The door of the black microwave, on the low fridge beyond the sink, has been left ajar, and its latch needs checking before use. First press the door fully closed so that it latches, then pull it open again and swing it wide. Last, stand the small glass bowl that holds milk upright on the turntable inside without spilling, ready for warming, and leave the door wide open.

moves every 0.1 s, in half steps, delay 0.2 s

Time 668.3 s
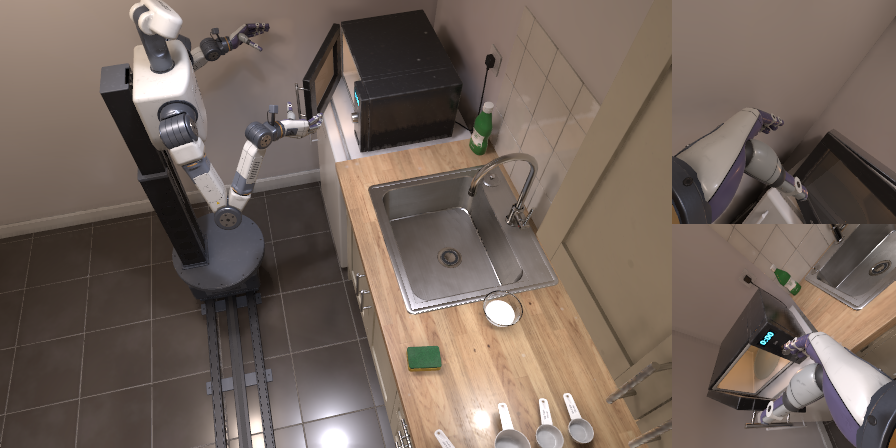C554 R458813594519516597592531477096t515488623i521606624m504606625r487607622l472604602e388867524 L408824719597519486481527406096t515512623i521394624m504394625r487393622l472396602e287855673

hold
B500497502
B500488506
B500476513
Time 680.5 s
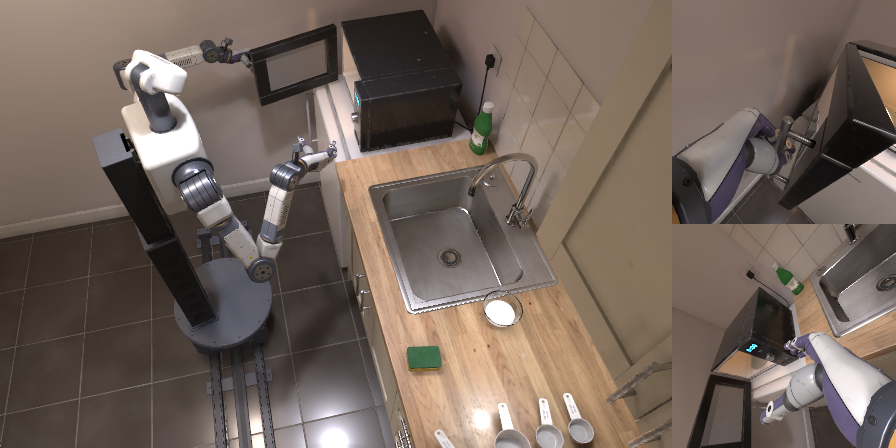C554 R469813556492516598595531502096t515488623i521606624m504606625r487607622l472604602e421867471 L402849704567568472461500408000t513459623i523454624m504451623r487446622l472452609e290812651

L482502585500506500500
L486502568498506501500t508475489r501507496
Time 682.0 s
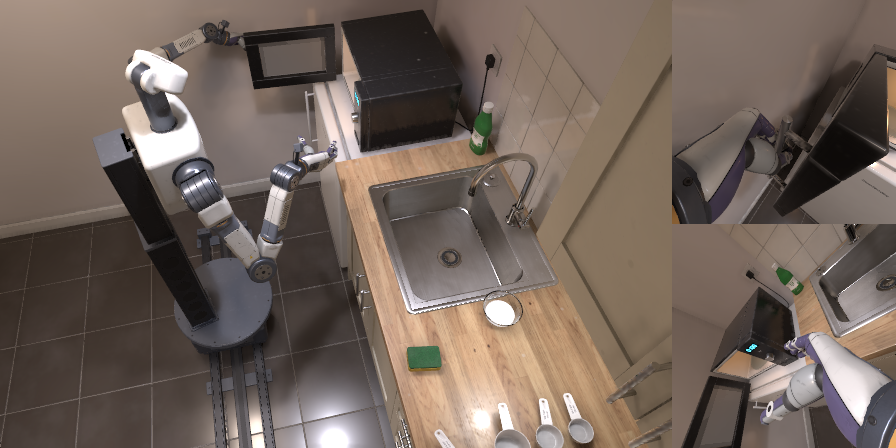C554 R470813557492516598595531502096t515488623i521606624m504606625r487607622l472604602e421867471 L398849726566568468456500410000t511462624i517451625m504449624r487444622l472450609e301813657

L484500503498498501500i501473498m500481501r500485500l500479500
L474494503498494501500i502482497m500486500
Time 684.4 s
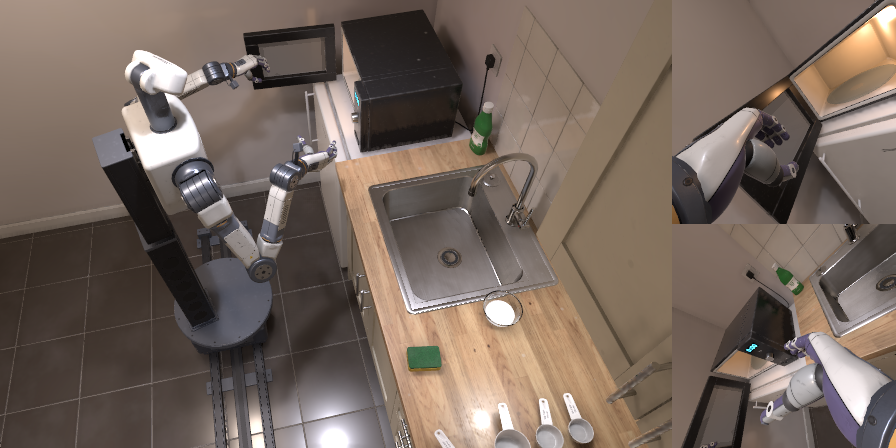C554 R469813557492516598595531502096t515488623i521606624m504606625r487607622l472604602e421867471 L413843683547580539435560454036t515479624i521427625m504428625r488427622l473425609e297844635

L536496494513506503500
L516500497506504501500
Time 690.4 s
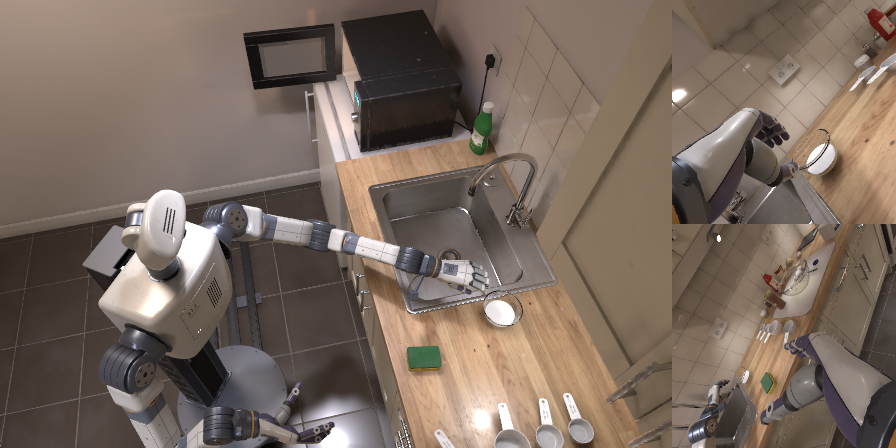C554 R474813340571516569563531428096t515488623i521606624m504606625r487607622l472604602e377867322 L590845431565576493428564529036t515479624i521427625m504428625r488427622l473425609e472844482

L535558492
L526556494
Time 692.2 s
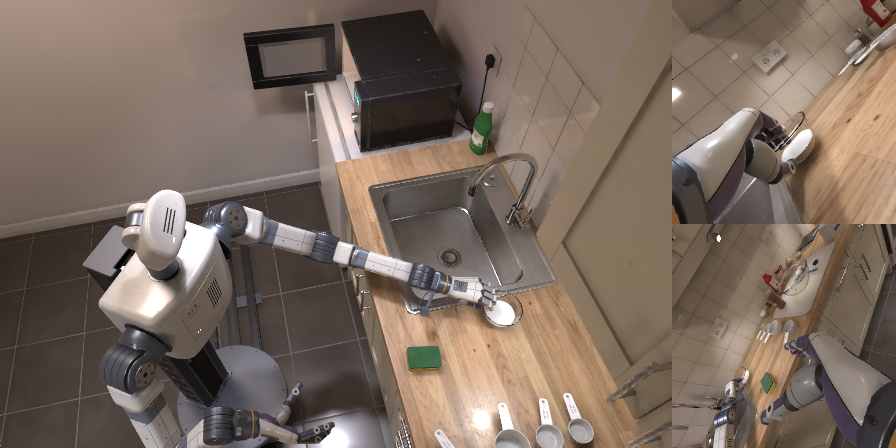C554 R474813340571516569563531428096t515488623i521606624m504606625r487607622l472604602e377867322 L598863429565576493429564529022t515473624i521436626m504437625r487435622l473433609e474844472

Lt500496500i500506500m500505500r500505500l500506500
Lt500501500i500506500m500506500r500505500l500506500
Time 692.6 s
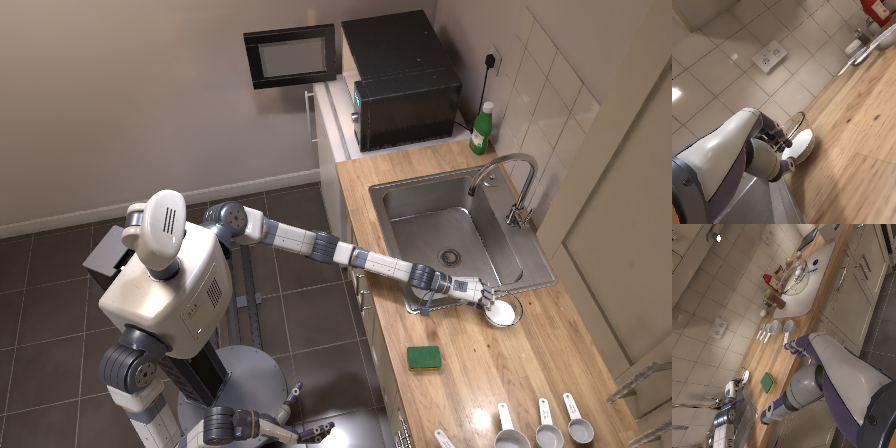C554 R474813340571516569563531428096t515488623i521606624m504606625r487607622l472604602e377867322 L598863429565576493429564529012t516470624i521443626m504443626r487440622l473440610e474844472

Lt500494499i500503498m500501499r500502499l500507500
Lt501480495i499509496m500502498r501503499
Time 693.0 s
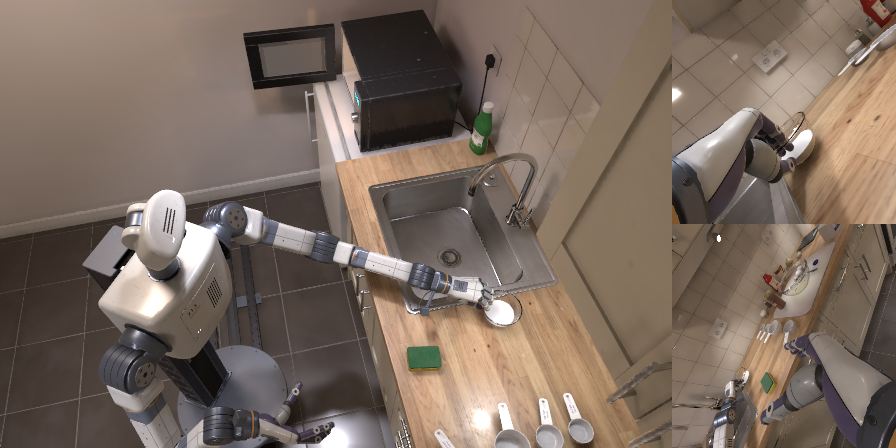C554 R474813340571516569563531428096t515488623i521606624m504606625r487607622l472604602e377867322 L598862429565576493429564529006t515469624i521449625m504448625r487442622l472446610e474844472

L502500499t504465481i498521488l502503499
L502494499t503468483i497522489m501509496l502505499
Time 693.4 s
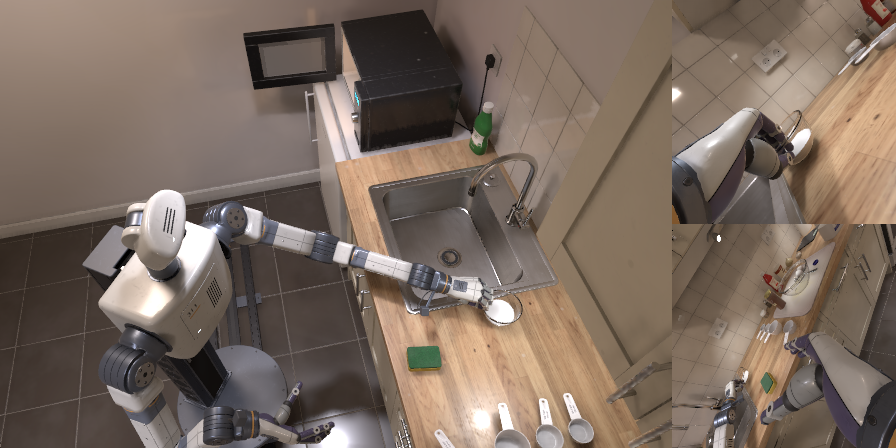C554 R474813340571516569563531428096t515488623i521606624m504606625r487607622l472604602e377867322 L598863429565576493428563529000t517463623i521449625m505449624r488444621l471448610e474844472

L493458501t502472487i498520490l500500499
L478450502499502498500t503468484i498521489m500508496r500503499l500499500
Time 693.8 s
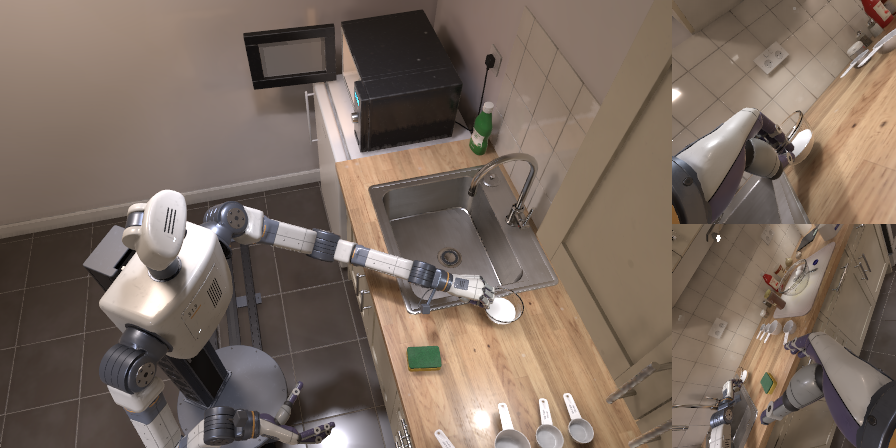C554 R474813340571516569563531428096t515488623i521606624m504606625r487607622l472604602e377867322 L597857429564576493428563529000t516464623i521450625m505450624r488444621l473452609e474843475

L424470511500510500500r500504499e460510571
L406482512500512500500e448512582
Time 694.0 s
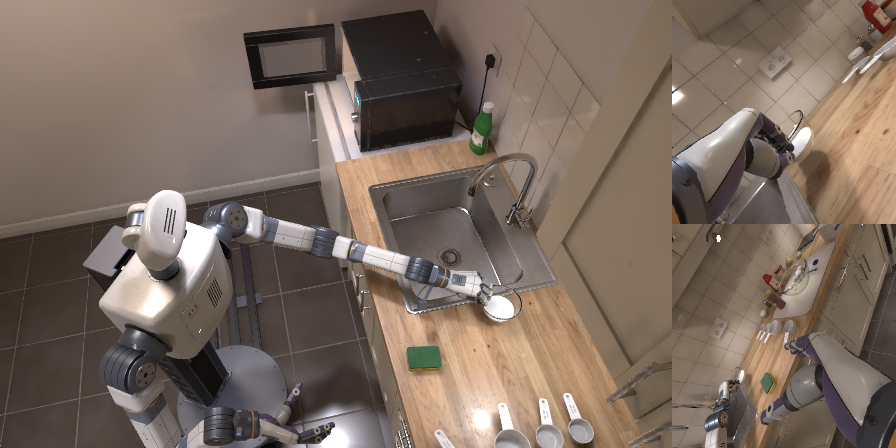C554 R474813340571516569563531428096t515488623i521606624m504606625r487607622l472604602e377867322 L593852430565576492429564530000t516464623i521450625m506450624r488444621l473451609e471845481

L394490512500512500500e438512585
L388494512499512498500r501505498
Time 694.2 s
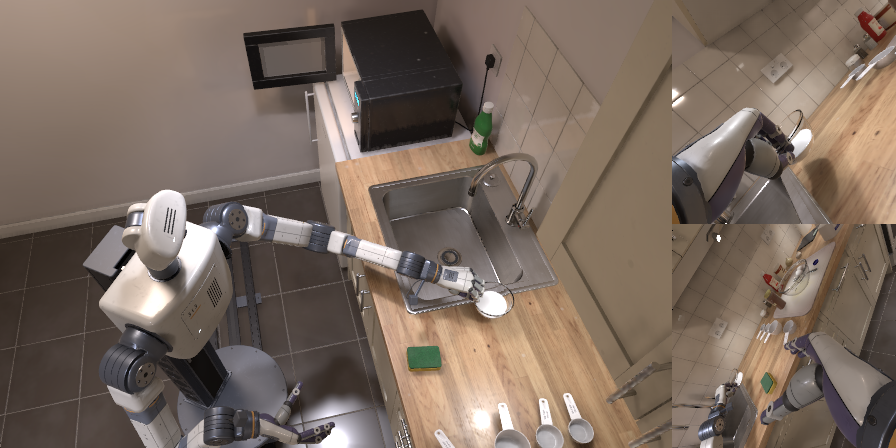C554 R474813340571516569563531428096t515488623i521606624m504606625r487607622l472604602e377867322 L585849431564576490430564533000t516464623i521450625m506450624r488444621l473451609e467846489

L389494513499514498500
L389496513500514500500
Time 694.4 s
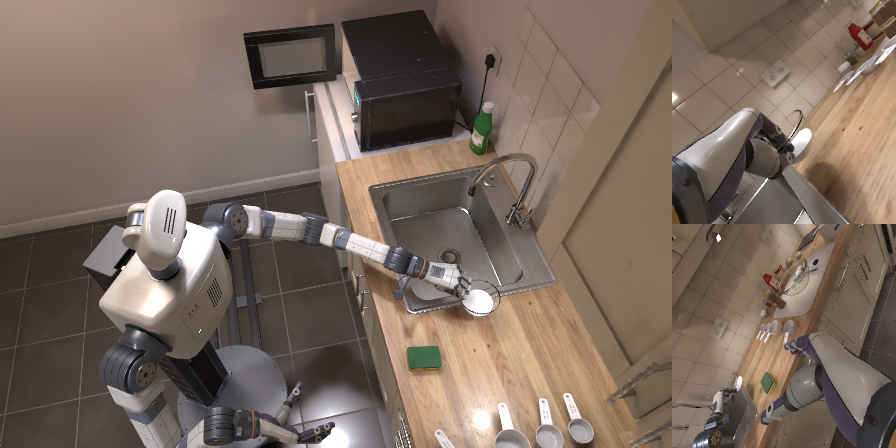C554 R474813340571516569563531428096t515488623i521606624m504606625r487607622l472604602e377867322 L574849432564576487431564535000t516464623i521450625m506450624r487444621l473451609e460847497

L388494515500514500500
L388494515500514500500
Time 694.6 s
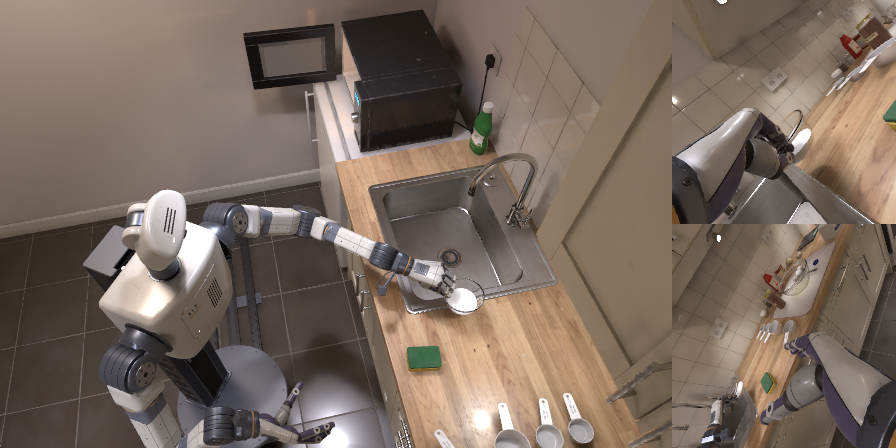C554 R474813340571516569563531428096t515488623i521606624m504606625r487607622l472604602e377867322 L563848434563576484433564539000t516464623i521450625m506450624r488445621l473451609e453847505

L389494513500514500500
L389494513500512500500
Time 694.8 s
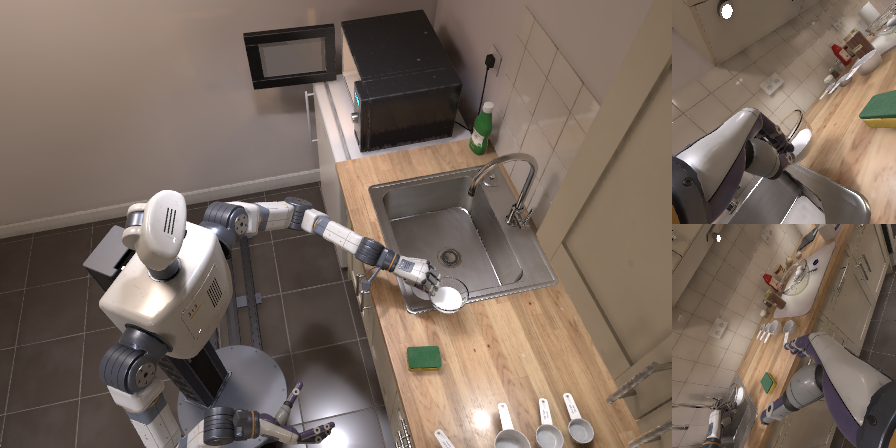C554 R474813340571516569563531428096t515488623i521606624m504606625r487607622l472604602e377867322 L548848436562576480436564542000t516464623i521450625m506450624r488445621l473451609e445845513

L391496512500512500500
L395496514500512500500
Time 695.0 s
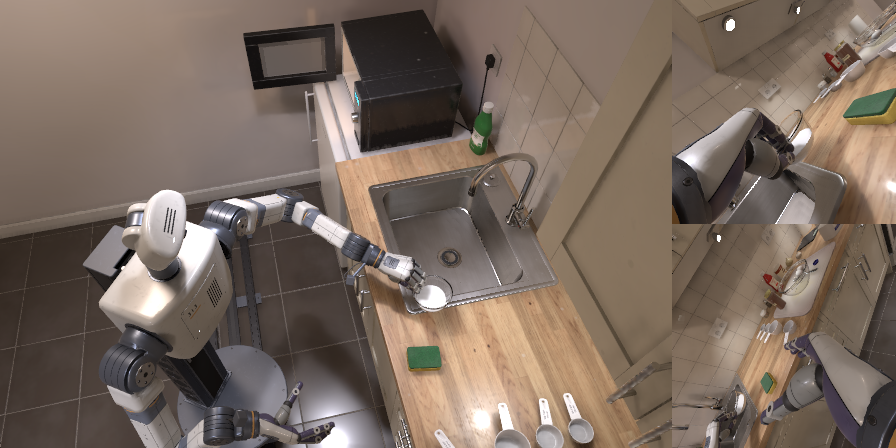C554 R474813340571516569563531428096t515488623i521606624m504606625r487607622l472604602e377867322 L537847438561576478438564545000t516464623i521450625m506450624r488445621l473451609e438843519

L404496512500512500500
L421496511499510498500
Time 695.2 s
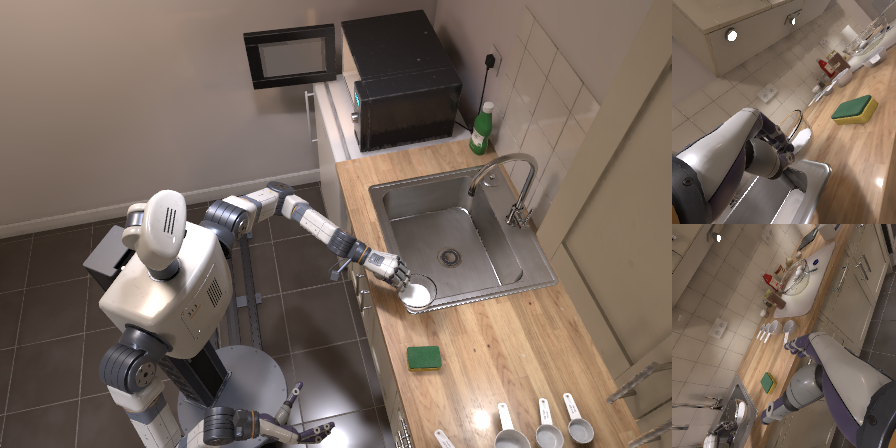C554 R474813340571516569563531428096t515488623i521606624m504606625r487607622l472604602e377867322 L529847439561576476439564547000t516464623i521450625m506450624r488445621l473451609e429840524

L441496507500508500500
L459498507
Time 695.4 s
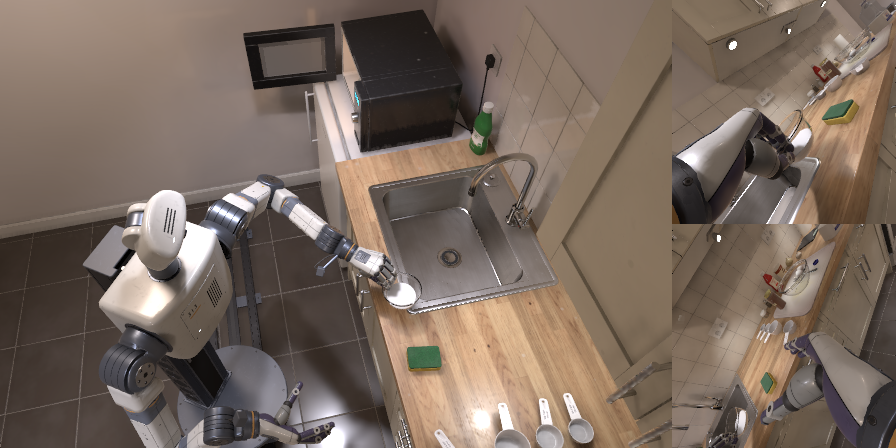C554 R474813340571516569563531428096t515488623i521606624m504606625r487607622l472604602e377867322 L519847440559576474441564550000t516464623i521450625m506450624r488445621l473451609e422838528

L477498503500502500500
hold
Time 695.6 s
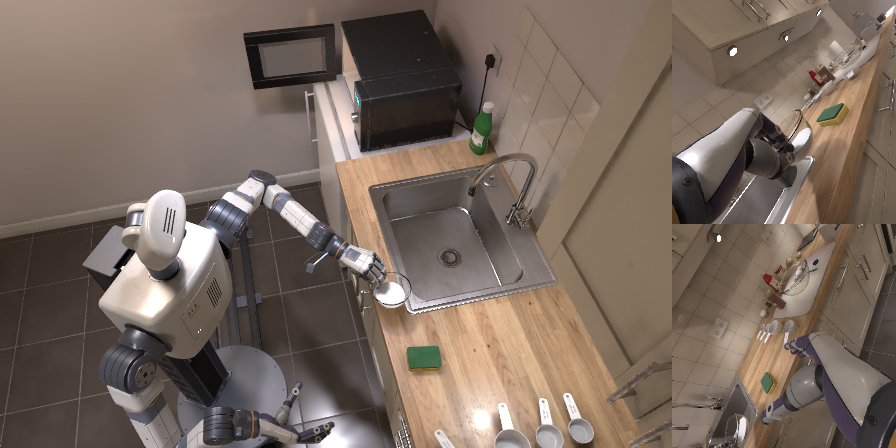C554 R474813340571516569563531428096t515488623i521606624m504606625r487607622l472604602e377867322 L514846441559576472442563551000t516464623i521450625m506450624r488445621l473451609e418836530

hold
hold
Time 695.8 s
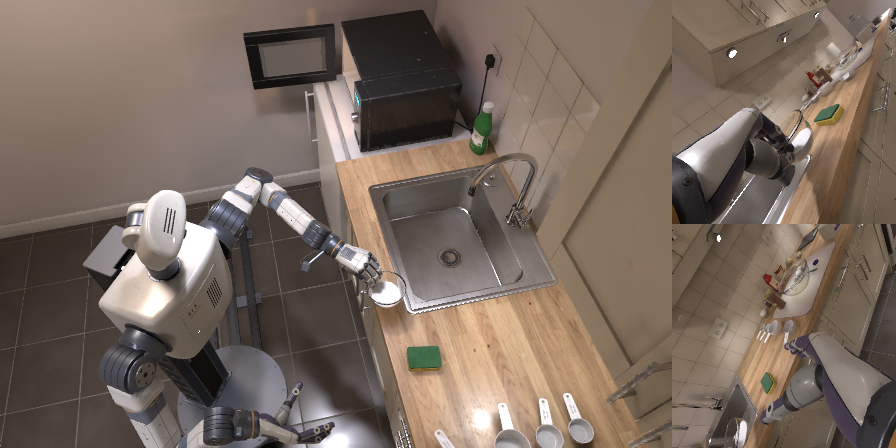C554 R474813340571516569563531428096t515488623i521606624m504606625r487607622l472604602e377867322 L512846441559576472442563552000t516464623i521450625m506450624r488445621l473451609e417836530

B499501501
B496505504
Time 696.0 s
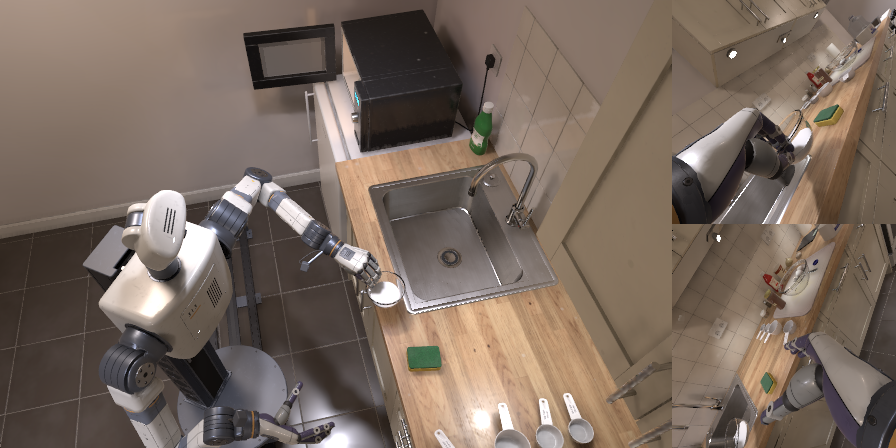C554 R474813340571516569563531428096t515488623i521606624m504606625r487607622l472604602e377867322 L512846441558576472442563552000t516464623i521450625m506450624r488445621l473451609e417836530

B493511508
B489516512
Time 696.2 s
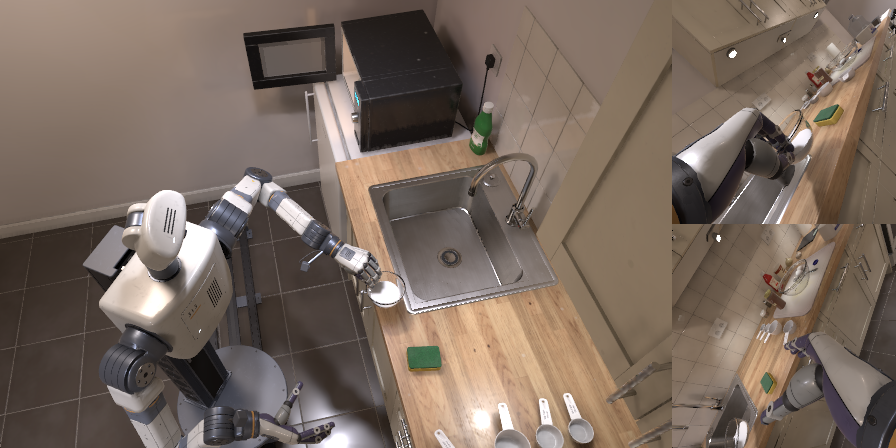C554 R474813340571516569563531428096t515488623i521606624m504606625r487607622l472604602e377867323 L512846441558576472442563551000t516464623i521450625m506450624r488445621l473451609e416836531

B485521516
Li497523487r500504499 B482528520
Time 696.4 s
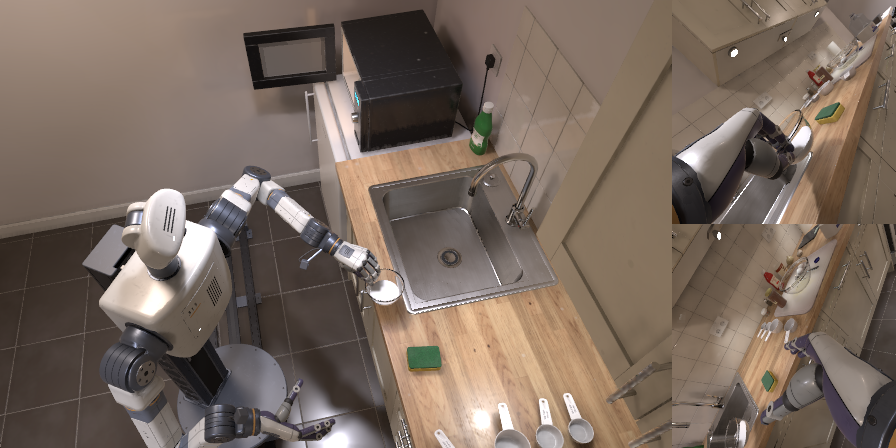C554 R474813345570516570564531429096t515488623i521606624m504606625r487607622l472604602e378867327 L511846446559576473441563551000t516464623i521450625m506450624r488445621l473451609e413836536

B479533523
L500500503499500498500 B476538526
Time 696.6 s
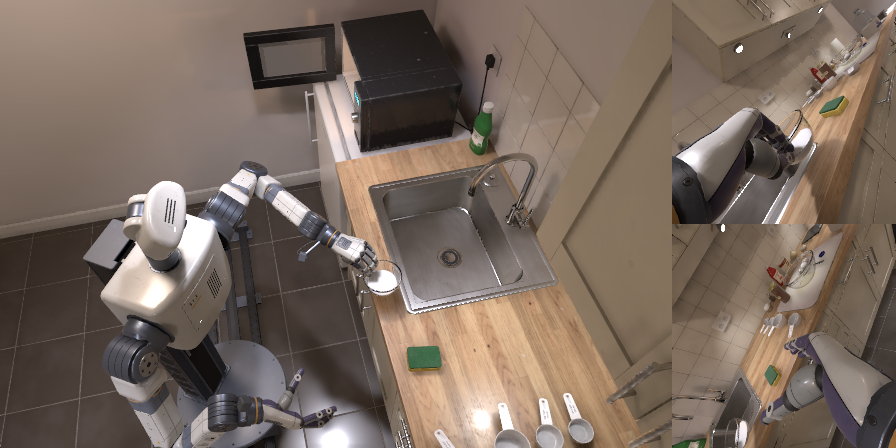C554 R475813354568516572566531431096t515488623i521606624m504606625r487607622l472604602e379867334 L509846456560576475440563549000t516464623i521450625m506450624r488445621l473451609e408836544

B474543529
B473547532
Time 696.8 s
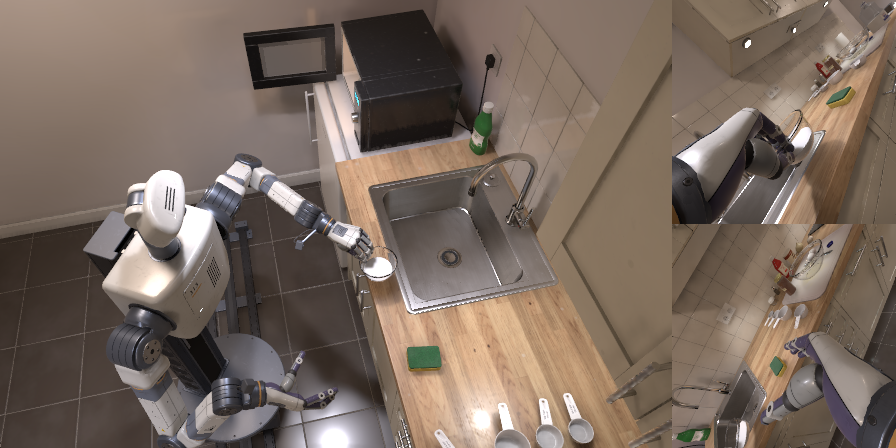C554 R475813366565516574568531434096t515488623i521606624m504606625r487607622l472604602e381867344 L505846470560576477438563547000t516464623i521450625m506450624r488445621l473451609e402836555

Li497523487r501505498 B472552536
B471556538
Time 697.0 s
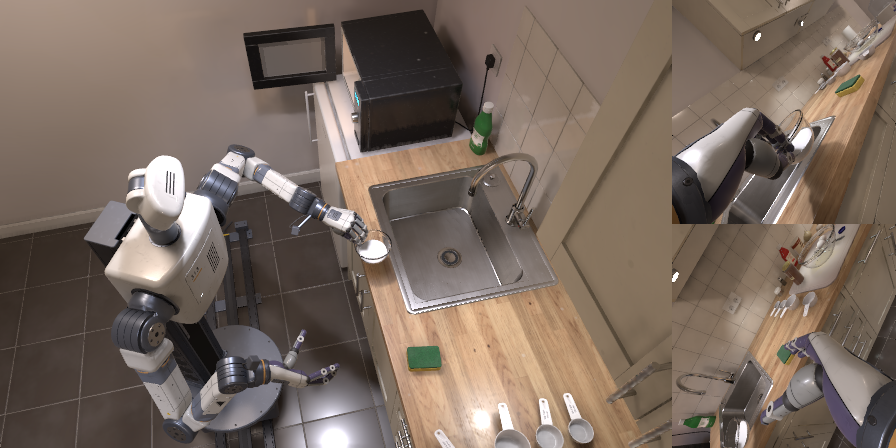C554 R476813383562516577571531437096t515488623i521606624m504606625r487607622l472604602e383867356 L501846488562576479436564544000t516464623i521450625m506450624r488445622l473451609e393836567

B471560539
L497498503 B473563540
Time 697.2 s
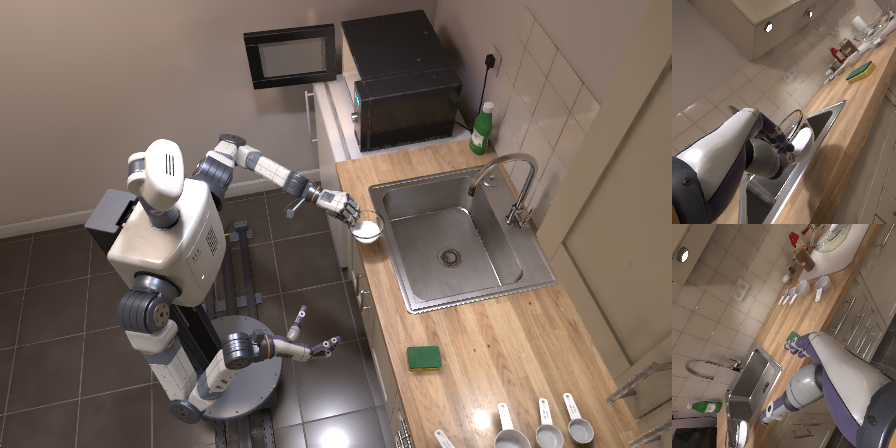C554 R476813402557516580575531441096t515488623i521606624m504606625r487607622l472604602e385867371 L495846508563576483434564540000t516464623i521450625m506450624r488445621l473451609e383836582

B474565541
B475567541
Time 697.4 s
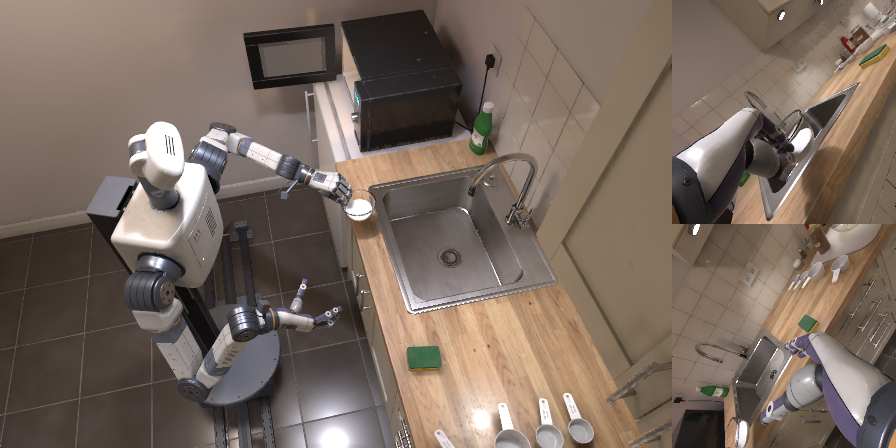C554 R476813423552516584578531445096t515488623i521606624m504606625r487607622l472604602e387867387 L489846531564576487432564536000t516464623i521450625m506450624r488445621l473451609e372836598

B478569541
B480568541
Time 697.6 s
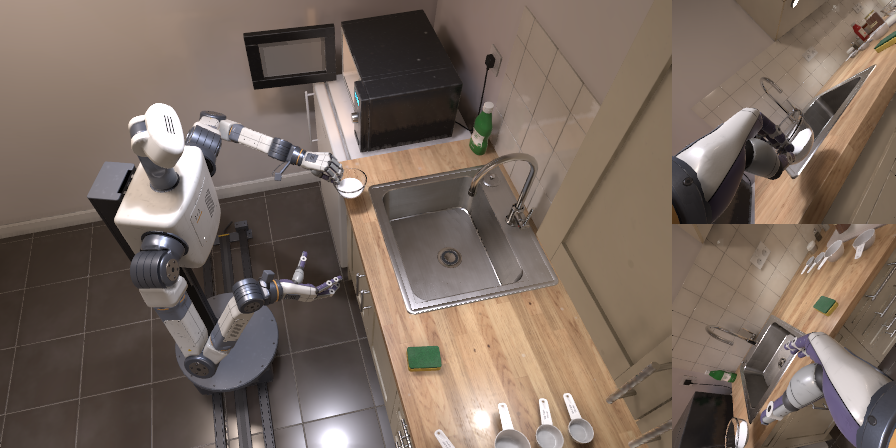C554 R475813452545516588582531452096t515488623i521606624m504606625r487607622l472604602e389867405 L479846560565576492429564531000t516464623i521450625m506450624r488445621l473451609e361836614

B482568541
B485566540
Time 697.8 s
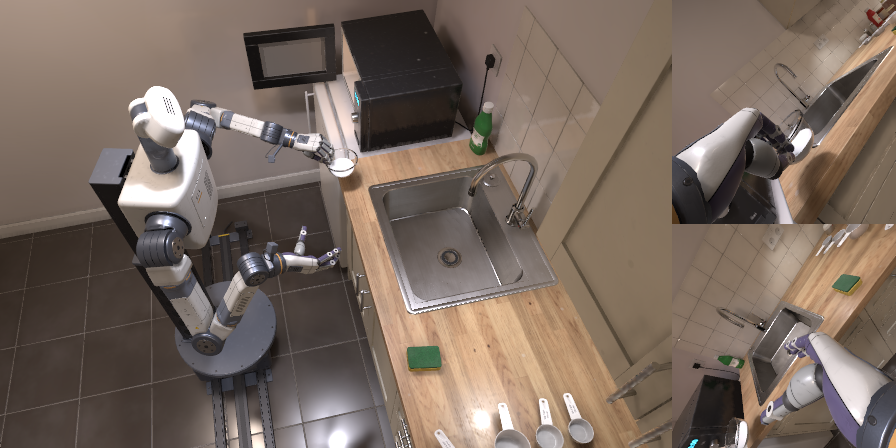C554 R474813469541516590584531456096t515488623i521606624m504606625r487607622l472604602e391867422 L473846577565576495428564527000t516464623i521450625m506450624r488445621l473451609e350836630

B487564539
B490561537
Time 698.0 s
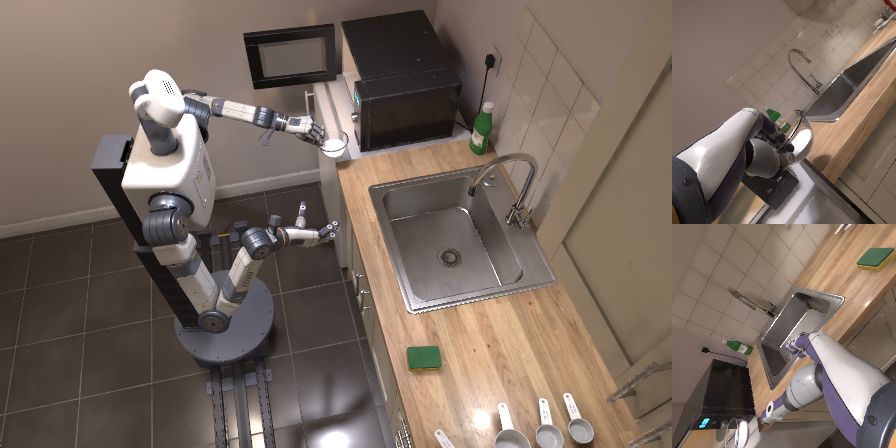C554 R473813492536516592587531461096t515488623i521606624m504606625r487607622l472604602e393867439 L465846600565576499426564523000t516464623i521450625m506450624r488445621l473451609e339836644

B493557534
B495553531
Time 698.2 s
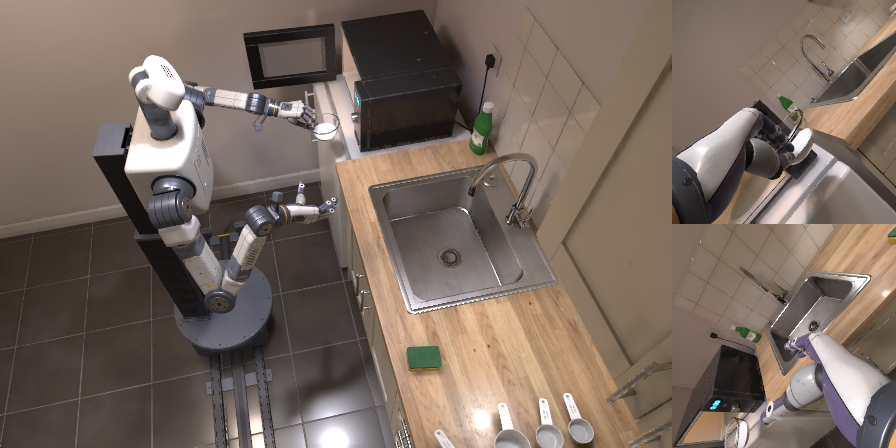C554 R470813518529516594589531467096t515488623i521606624m504606625r487607622l472604602e395867455 L455846625565576503425564517000t516464623i521450625m506450624r488445621l473451609e329836656

B496548528
B497541525
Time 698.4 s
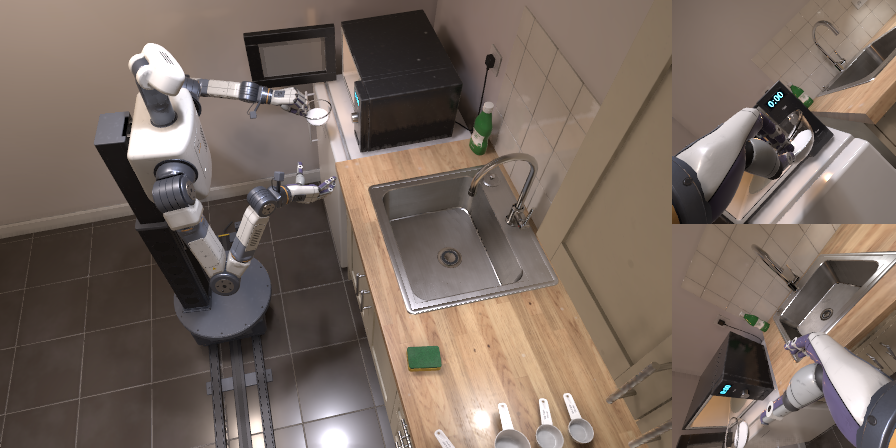C554 R469813536524516596591531472096t515488623i521606624m504606625r487607622l472604602e396867469 L448847642565576507424564514000t516464623i521450625m506450624r488445621l473451609e321836667

B499535522
B500530518
